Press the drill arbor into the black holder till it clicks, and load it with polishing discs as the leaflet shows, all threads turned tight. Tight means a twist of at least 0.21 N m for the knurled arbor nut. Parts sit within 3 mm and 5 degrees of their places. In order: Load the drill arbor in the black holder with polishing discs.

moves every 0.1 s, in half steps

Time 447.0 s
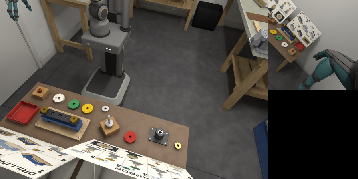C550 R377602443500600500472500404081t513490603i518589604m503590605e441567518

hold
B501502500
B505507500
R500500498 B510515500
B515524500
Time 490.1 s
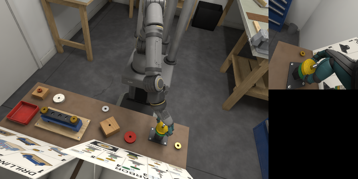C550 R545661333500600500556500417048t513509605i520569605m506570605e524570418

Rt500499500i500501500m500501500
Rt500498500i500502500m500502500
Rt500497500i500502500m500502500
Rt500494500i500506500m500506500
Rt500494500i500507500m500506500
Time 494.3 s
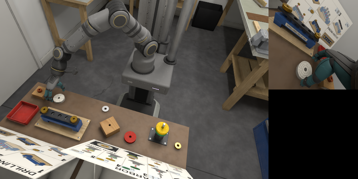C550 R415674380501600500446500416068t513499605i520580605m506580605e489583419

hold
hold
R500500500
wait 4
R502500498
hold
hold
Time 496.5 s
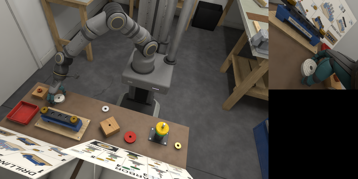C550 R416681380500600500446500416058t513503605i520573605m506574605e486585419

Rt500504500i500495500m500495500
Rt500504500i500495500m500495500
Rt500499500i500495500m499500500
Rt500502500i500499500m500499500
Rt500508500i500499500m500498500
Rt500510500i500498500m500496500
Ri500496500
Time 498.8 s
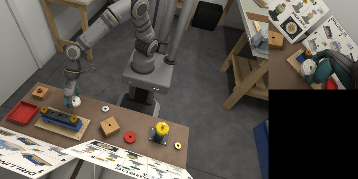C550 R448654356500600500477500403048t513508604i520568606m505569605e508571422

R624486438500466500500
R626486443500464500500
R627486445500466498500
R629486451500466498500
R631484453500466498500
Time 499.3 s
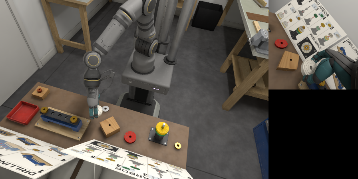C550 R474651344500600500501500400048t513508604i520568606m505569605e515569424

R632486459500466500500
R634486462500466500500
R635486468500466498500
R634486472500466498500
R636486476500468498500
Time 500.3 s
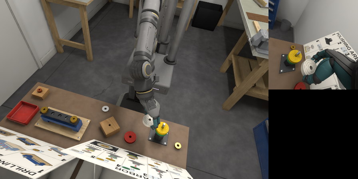C550 R531646333500600500547500412048t513508604i520568606m505569605e525567425

R593504497500480500500
R563508499500486500500
R532508498500492498500
R516506498
hold
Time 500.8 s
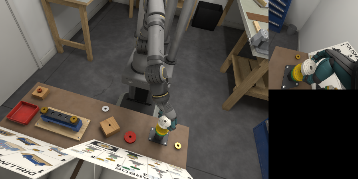C550 R545647332500600500556500417048t513508604i520568606m505569605e526568424

hold
hold
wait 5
R496506502
R496512502
R496520502
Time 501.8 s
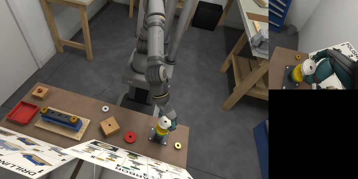C550 R545648333500600500556500417048t513508604i520568606m505569605e526568423

R498524502
R498534500
R498542500
R498540500
R498532502t500505500
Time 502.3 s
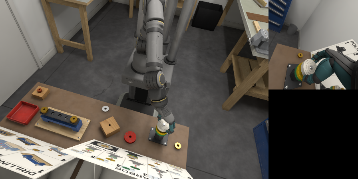C550 R545655333501600500556500417047t513508604i520568606m505569605e525569420

Rt500502500i500499500m500499500
Rt500499500i500501500m500501500
Rt500498500i500501500m500501500
R498500500t500498500i500502500m500502500
Rt500497500i500502500m500502500
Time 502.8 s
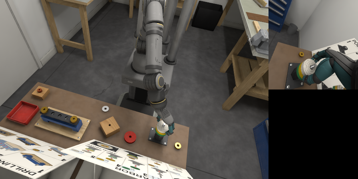C550 R545658333500600500556500417051t513507604i520570606m506571605e525569419

Rt500495500i500506500m500506500
Rt500494500i500507500m500507500
Rm500505500
hold
hold
Rt499500500
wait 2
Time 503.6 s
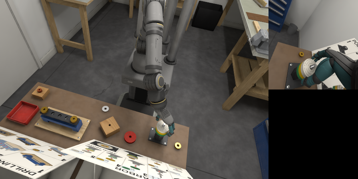C550 R545658333500600500556500417065t513500604i520578606m506578605e525569419

R498484500
R496470500
R484454502
R465454504500504500500t500504500i500498500m500497500
R433472508500508500500t500506500i500496500m500495500
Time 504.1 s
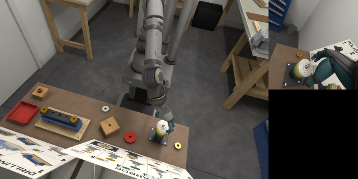C550 R542651333500600500555500417062t513502604i520577606m506576605e525568422

R406498513500512500500t500506500m500495500
R387520521500514500500t500506500i500496500m500495500
R376532527500516500500i500496500m500496500
R375536535500516500500i500496500m500497500
R376538544500518500500t500503500i499499500
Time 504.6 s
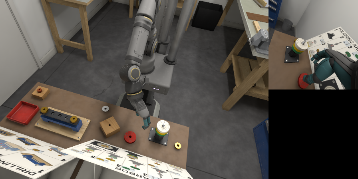C550 R518655338501600500546499411049t513509604i520571606m506570605e522568424

R379538552502516500500t500508500i499497500m500496500
R382538558502518502500t500500501i500499500m500499500
R385538567502516502500t500498500
R392538574500516500500
R396538580500516500500m500501500
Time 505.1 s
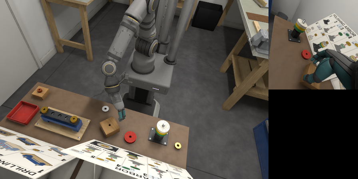C550 R494663351500600500535500406046t512510604i520569606m506569605e517568425

R401538583500516500500
R412544582500516500500
R427550574502514500500
R451550553
R472542529e480510481
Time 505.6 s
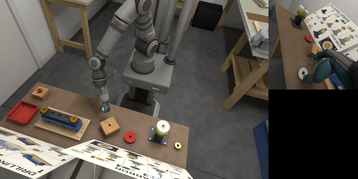C550 R478673366501600500526500403047t512510604i520569606m506569605e511570425

R489528511500502502500
R496516503
R498508502
hold
hold
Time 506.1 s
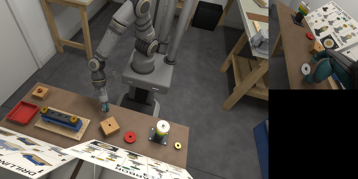C550 R477676367500600500525500403047t512510604i520569606m506569605e510571423

hold
hold
hold
R500500498
R502500498
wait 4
R500510498
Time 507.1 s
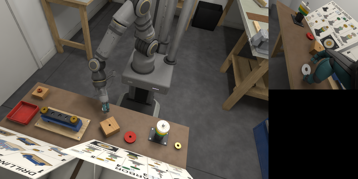C550 R478676367500600500525500403047t512510604i520569606m506569605e510571423

R502520498t500502500i500498500m500498500
R502528498t500504500i500499500
R500528500t501508500i500497500m500496500
R500520500t500501500i500499500m500499500
Ri500499500
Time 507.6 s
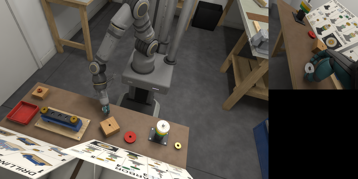C550 R478681367500600500525500403039t513515604i520567606m506566605e507572420

R500504500
Rt500502500i500497500m500497500
Rt500505500i500495500m500495500
Ri500495500m500495500
Rt500504500i500494500m500495500
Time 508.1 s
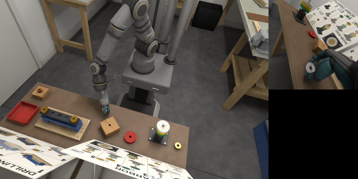C550 R478681367500600500525500403034t513516604i520563606m505562605e507572420

Rt500504500i500494500m500495500
Rt500499500i500494500m500500499
Rt500503499i500498499m500499499
Rt501509499i499498499m500497499
hold
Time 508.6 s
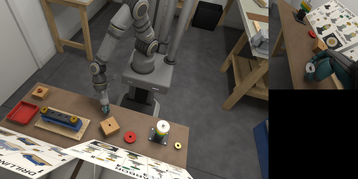C550 R478681367500600500525500403031t513516604i520559605m506561605e507572420

Rt501507499
hold
hold
R500486496t500506499i500496499m500496499
R505470493
R517448478500496500500
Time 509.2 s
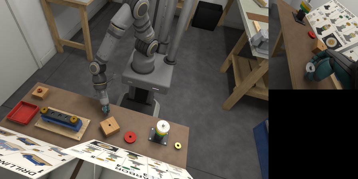C550 R478679367500600500525500403030t513517604i520560605m506561605e508572421

R533434462500494500500t500507499
R551428442500490500500
R569430430500488500500
R582438423500486500500
R590446424500486498500
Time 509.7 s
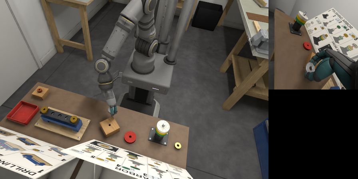C550 R489666356500600500532500405030t513517604i520559605m506561605e516568425

R593450427500484498500t500508499
R597452431500484500500
R602452438500484500500
R608452442500484500500m500496499
R611452451500484498500
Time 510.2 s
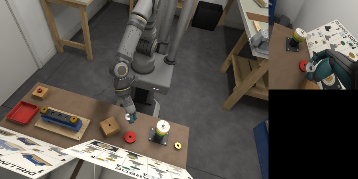C550 R510656342500600501542501409030t512517605i520559605m506561605e521568425

R612452455498484498500
R615454463498484498500
R616458470498486500500
R614468477500486500500
R603480482500486500500
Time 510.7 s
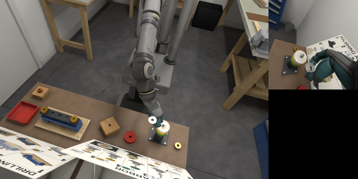C550 R534647334500600500552500414030t512517605i520559605m506561605e525567426

R576498489t501508499m499495499
R547510494
R522514499
R508510499
hold
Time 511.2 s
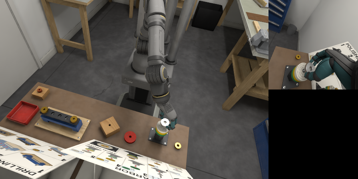C550 R545648332500600500555500417030t513517605i520559605m505560605e526568424

R500502500500498500500
hold
R498500500
hold
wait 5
R498506502
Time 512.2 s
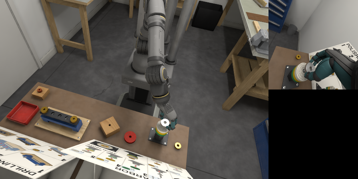C550 R545648332500600500556500417030t513517605i520559605m505560605e526568423

R498514504
R498522504
R498526502
R498526500
R498524500t500506499i499498500m501496499
